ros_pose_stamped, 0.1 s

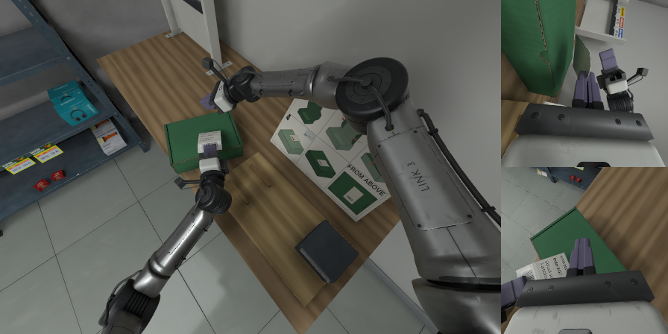R 737 -27 183, 38 74 -55, 89 -46 0, 0. L 588 0 135, 98 -13 -12, 12 -1 99, 0. Base. Head -17 62. Camera 222 -19 661, 45 -14 -88, -30 -96 0
right_pose: {position: {x: 0.7368, y: -0.0266, z: 0.1831}, orientation: {x: -0.751, y: -0.457, z: -0.407, w: 0.248}}
right_gripper: {position: 0.0000}
left_pose: {position: {x: 0.5878, y: 0.0003, z: 0.1352}, orientation: {x: 0.561, y: 0.496, z: 0.435, w: 0.499}}
left_gripper: {position: 0.0004}
base: {forward: 0.0000, left: 0.0000, turn_left: 0.000}
head: {pan: -0.301, tilt: 1.080}

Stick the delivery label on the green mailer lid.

right_pose: {position: {x: 0.7366, y: -0.0272, z: 0.1831}, orientation: {x: -0.751, y: -0.457, z: -0.407, w: 0.249}}
right_gripper: {position: 0.0003}
left_pose: {position: {x: 0.6361, y: 0.0162, z: 0.1344}, orientation: {x: 0.532, y: 0.535, z: 0.463, w: 0.464}}
left_gripper: {position: 0.0000}
base: {forward: 0.0001, left: -0.0001, turn_left: 0.000}
head: {pan: -0.300, tilt: 1.079}
